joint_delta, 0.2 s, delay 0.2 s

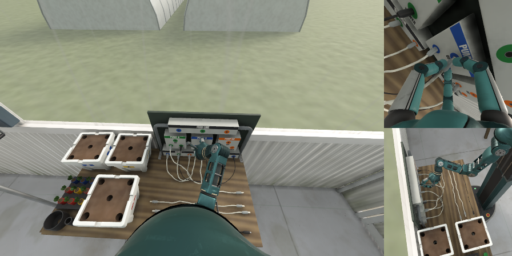R joints 26 14 99 42 -99 35, 573 -112 1010, 76 -5 -64, 26 -89 38, 16, tips 0 -11 153, 17 10 152, -15 9 153. Torso joints 801. Base. Camera 109 -8 1694, 67 -7 -74, -10 -100 0

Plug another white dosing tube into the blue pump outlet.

R497508488498505500485t500513493i501500500m516489491
